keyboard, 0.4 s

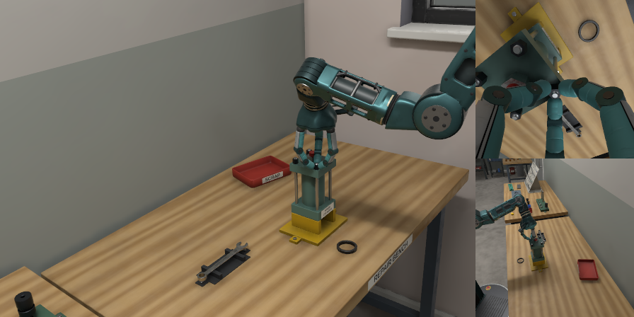R 153 521 1121, -1 100 0, -26 0 -97, 11, tips 0 -14 152, 12 7 152, -12 7 153. Base. Camera 729, -3 41 91, 100 7 0

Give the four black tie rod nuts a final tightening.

> r24 z4 thumb 0 -3 0 index 3 1 1 middle -4 1 0
